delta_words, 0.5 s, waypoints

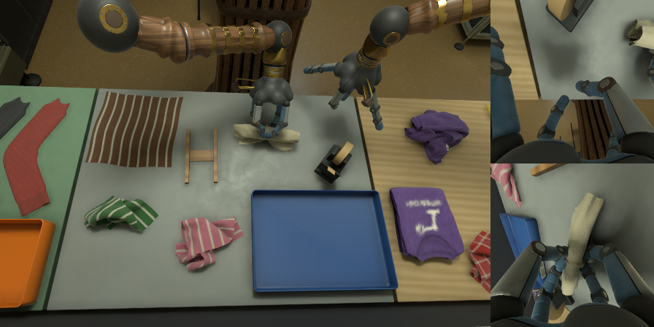R 124 750 414, 0 79 -62, 70 44 56, 19, tips 0 -19 176, 21 9 175, 5 20 176, -15 -9 174. L 356 690 508, 0 100 0, -70 1 -71, 26, tips 0 23 179, 146 0 157, 0 -23 179, -146 0 158. Base. Camera 800, 6 93 37, 100 -7 0

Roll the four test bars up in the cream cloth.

R down 13 away 24 tipaway 2 close 15t500517489i474491484m495472482r522509485 L right 0 close 1t500500500i500500500m500499500r499500500 B500500500
